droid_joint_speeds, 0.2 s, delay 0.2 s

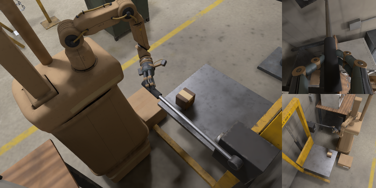R joints 19 75 100 -105 95 162, 205 -277 970, -51 -84 -20, -33 -3 94, 19, tips 0 -15 121, 10 19 123, -10 19 123. Torso joints 555. Camera -92 -675 1619, 30 51 -80, 76 -64 -12

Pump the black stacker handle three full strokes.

[0.00, -0.50, 0.58, 0.10, -0.26, 0.13, 0.96, 0.000, 0.000, 0.000, 0.000, 0.000, 0.000, 0.000, 0.000, 0.000, 0.000]
